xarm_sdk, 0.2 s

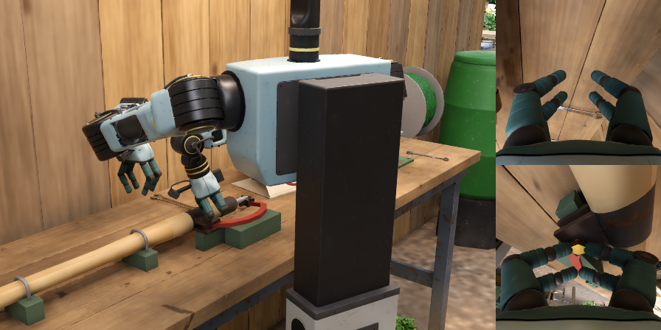R 338 59 74, -7 -32 -94, 98 -18 -1, 12, tips 19 -14 109, 19 14 109, -19 8 106, -19 -9 106. L 571 178 108, -1 -2 -100, 81 59 -2, 34, tips 19 25 131, 19 -25 131, -19 -25 131, -19 25 131. Base. Camera -994 736 681, 83 -48 -30, -50 -87 0
right.set_servo_cartesian([337.7, 59.3, 74.4, -179.4, 19.2, 79.6])
right.set_gripper_position(89)
right.move_thumb(18.6, -13.9, 108.8)
right.move_index(18.6, 14.1, 108.6)
right.move_middle(-18.6, 7.9, 105.9)
right.move_ring(-18.6, -8.6, 105.8)
left.set_servo_cartesian([571.1, 178.3, 108.4, -179.0, 0.8, 126.2])
left.set_gripper_position(258)
left.move_thumb(18.5, 25.3, 131.0)
left.move_index(18.6, -24.9, 131.0)
left.move_middle(-18.6, -25.1, 131.0)
left.move_ring(-18.6, 25.1, 131.0)
base.move(0.0, 0.0, 0.0)

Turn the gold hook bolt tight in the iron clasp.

right.set_servo_cartesian([324.6, 65.9, 73.0, -179.4, 19.8, 42.8])
right.set_gripper_position(3)
right.move_thumb(18.6, -10.3, 107.2)
right.move_index(18.6, 8.2, 105.6)
right.move_middle(-18.6, 8.2, 105.8)
right.move_ring(-18.6, -9.2, 106.4)
left.set_servo_cartesian([571.2, 178.5, 108.4, -179.0, 0.8, 126.2])
left.set_gripper_position(260)
left.move_thumb(18.5, 25.7, 130.6)
left.move_index(18.6, -25.6, 131.0)
left.move_middle(-18.6, -25.0, 131.1)
left.move_ring(-18.6, 24.9, 131.1)
base.move(-0.1, 0.1, 0.0)
